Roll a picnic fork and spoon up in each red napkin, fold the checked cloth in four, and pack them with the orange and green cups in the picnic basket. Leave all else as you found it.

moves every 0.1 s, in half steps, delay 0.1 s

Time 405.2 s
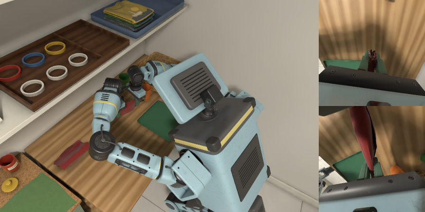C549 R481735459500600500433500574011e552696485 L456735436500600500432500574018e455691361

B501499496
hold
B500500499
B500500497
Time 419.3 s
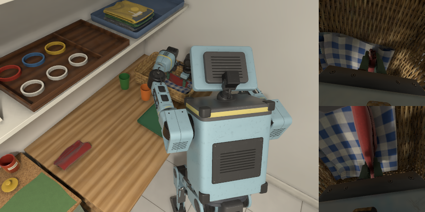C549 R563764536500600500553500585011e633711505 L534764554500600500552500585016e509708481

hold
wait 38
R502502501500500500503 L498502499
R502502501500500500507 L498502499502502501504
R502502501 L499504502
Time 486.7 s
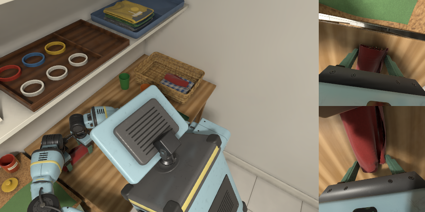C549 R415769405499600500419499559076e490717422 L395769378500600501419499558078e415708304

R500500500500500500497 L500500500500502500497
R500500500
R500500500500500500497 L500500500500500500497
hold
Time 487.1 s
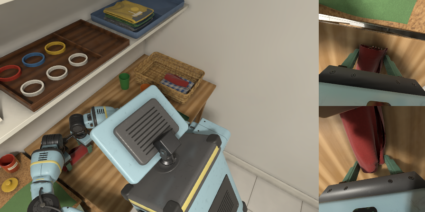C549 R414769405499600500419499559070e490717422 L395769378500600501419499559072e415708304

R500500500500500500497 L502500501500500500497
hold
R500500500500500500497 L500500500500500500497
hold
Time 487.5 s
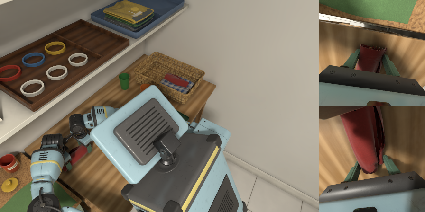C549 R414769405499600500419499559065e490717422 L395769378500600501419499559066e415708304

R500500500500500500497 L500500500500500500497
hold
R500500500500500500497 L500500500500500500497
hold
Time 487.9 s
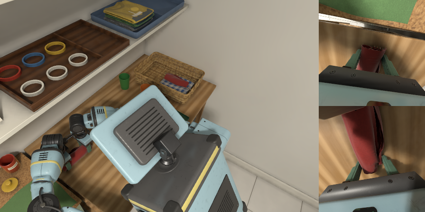C549 R414769405499600500419499559059e490717422 L395769378500600501419499559060e415708304

R500500500500500500497 L500500500500500500497
hold
R500500500500500500497 L500500500500500500497
hold
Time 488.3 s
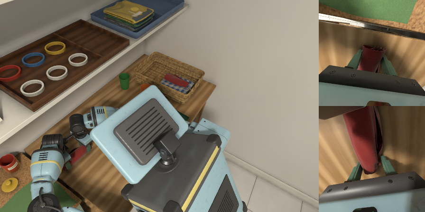C549 R414769405499600500419499559053e490717422 L395769378500600501419499559054e415708304

R500500500500500500497 L500500500500500500497
hold
R500500500500500500497 L500500500500500500497
hold
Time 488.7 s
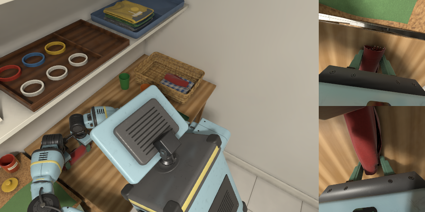C549 R414769405499600500419499559047e490717422 L395769378500600501419499559048e415708304

R500500500500500500497 L498500499500500500497
hold
R500500500500500500497 L500502500500500500497
hold
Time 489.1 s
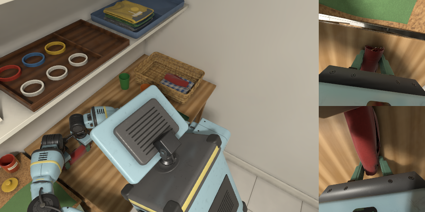C549 R414769405499600500419499559041e490717422 L395769378500600501419499559043e415708304

R500502500500500500497 L500500500500500500497
L500500500
L500500500498500499497
hold
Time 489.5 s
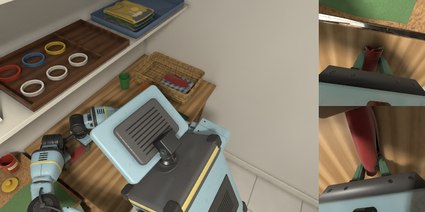C549 R414770405499600500419499559035e490717422 L395769378500600501419499559037e415708304

hold
hold
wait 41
R500500500500500500497 L500500500500500500497
R500500500500500500496 L500500500500500500496
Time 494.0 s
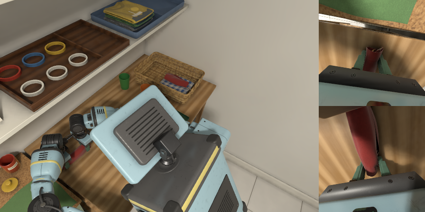C549 R414770405499600500419499559035e490717422 L395769378500600500419500559035e415708304

hold
R500500500500500500497 L500502500500500500497
hold
R500500500500500500497 L500500500500500500497
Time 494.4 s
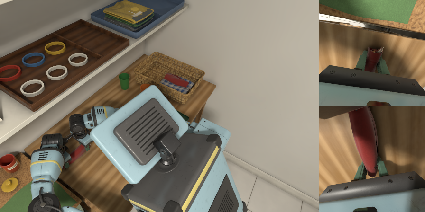C549 R415770405499600500419499559028e490717422 L395769378500600500419500559028e415708304

hold
R499500502500500500497 L500502500500498500497
hold
R500500500500500500497
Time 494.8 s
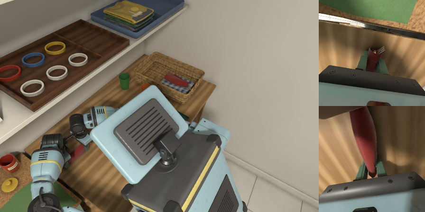C549 R414769405499600500419499559022e490717422 L395769378500600500419500558024e415708304

hold
R500500500501500498497
hold
R500502500500500500497
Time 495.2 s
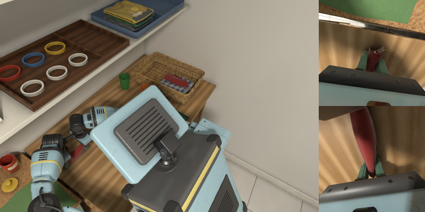C549 R414769405500600500419500559017e490716421 L395769378500600500419500558024e415708304

R500502500
hold
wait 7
R500496500 L499496502
R500490500 L497490500
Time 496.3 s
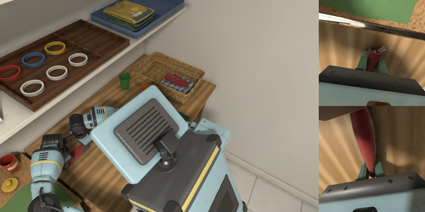C549 R414769405499600500419499559016e490716421 L395769378500600500419500558024e415708304

R500486500498500499497 L497484500
R500484500498500499496 L500482500500500500497
R500482500 L500482500500502500508
R501482498 L497482500
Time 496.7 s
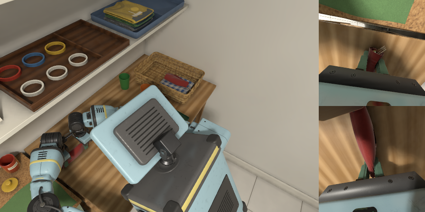C549 R414766405500600499419500559014e490715421 L395766378500600500419500559023e415707304

R501484498501498498500 L497482500
R502488501 L499486502
hold
hold
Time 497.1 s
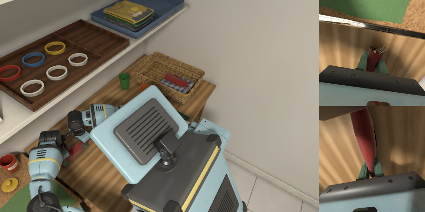C549 R414763405500600500419500559014e490713420 L394763378500600500420500560024e415706304

hold
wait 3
R502486497500500500500 L502486497
R505474494500502500500 L502474494
R509466492500502500500 L505466491499502502500
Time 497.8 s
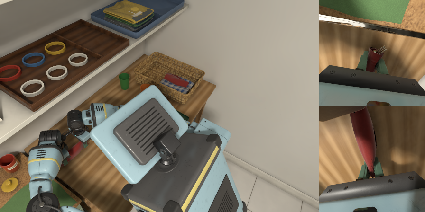C549 R415761405500600500420500559013e490713421 L395761377500600500420500559024e415705304

R511464489500502500500 L507464491
R513462487500502500500 L507462491500502500500e500474487
R514460485500502500500 L507460488500502500500
R514458483500504500500e503474505 L510458485500504500500
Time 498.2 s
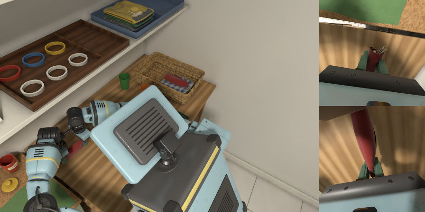C549 R417753402500600500421500561014e491709422 L396753375500600500421500561024e415701302

R516460482500506500500e507474508 L510460485499504502500
R519462479500506500500 L512462484499506502500
R520462478500508500500 L511462483500508500500
R521464476501508498500 L512466481498510499500
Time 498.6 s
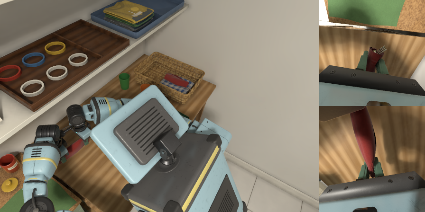C549 R421745398500600500424500565013e492704424 L399745372499600500424499565024e415696298

R521466476501508498500 L512466481498510499500
R521470476500508500500 L511470483499508502500
R520474478500508500500 L512472484499506502500
R519478479500506500500 L511478486500506500500
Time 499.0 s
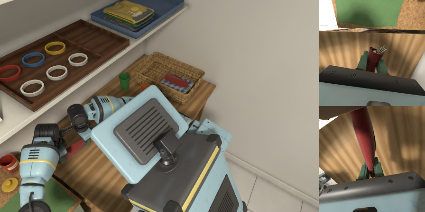C549 R425738392499600500429500571013e493701425 L402738368499600500429499570024e415693294

R516482482500504500500 L507482488500506500500
R510490490 L503490492
hold
hold
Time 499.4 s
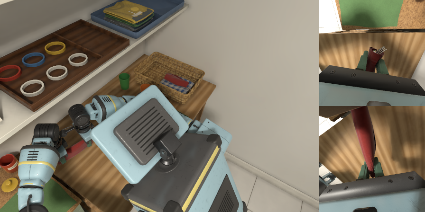C549 R428735389499600500431499573014e494700426 L403735366500600501431499573024e415692291

L498500499
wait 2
B500499499
B500498497
B500496495
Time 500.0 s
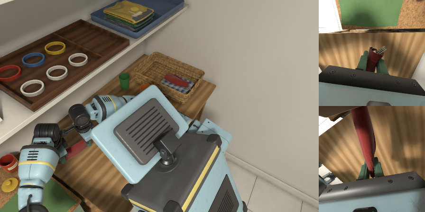C549 R428735390499600500432499573013e494700426 L403735367500600501431499573024e415692292

B500494493
B501493491
B501493489
R500502500 B501492488
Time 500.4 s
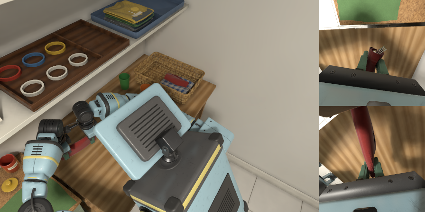C549 R431734395499600500433499575013e497700429 L406735372500600501433499574024e416692296

B500491487
B500490486
B501490486
B501490486
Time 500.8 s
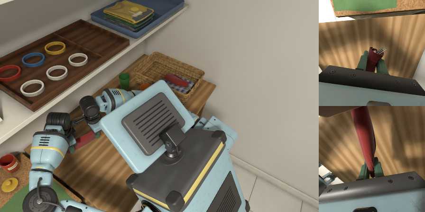C549 R436734403499600500437499577013e503700434 L410735382500600501436499577024e417692305

B501490487
B500491487
B500492488
B500493490
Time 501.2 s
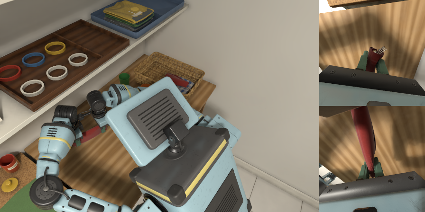C549 R442735411499600500440499580013e510700440 L415735391500600500439499580024e419692314

B501494492
B501495493
B500496495
hold
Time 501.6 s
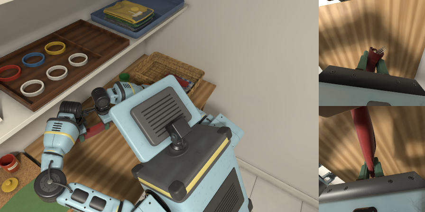C549 R445735416499600500442499581013e515700443 L418735396500600501441499581024e420692320

B500499499
L498500499 B500499498
B500497496
B501495493
